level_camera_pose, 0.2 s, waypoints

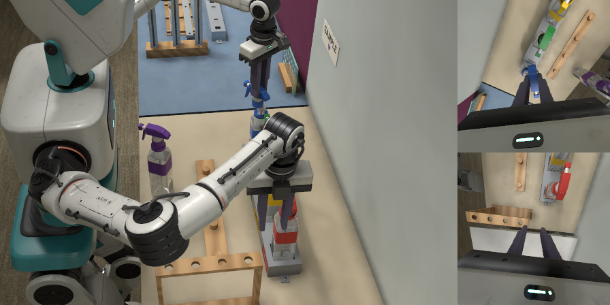R 112 914 753, 0 100 0, 100 0 10, 36. L 103 927 1245, 0 100 -1, -72 -1 -70, 20. Base. Camera 1241, 1 68 73, 100 -2 0
R528728438500600500600500510036 L526732561500600499428499430020 B500500500

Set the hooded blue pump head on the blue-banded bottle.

L527734562500600500429500429011
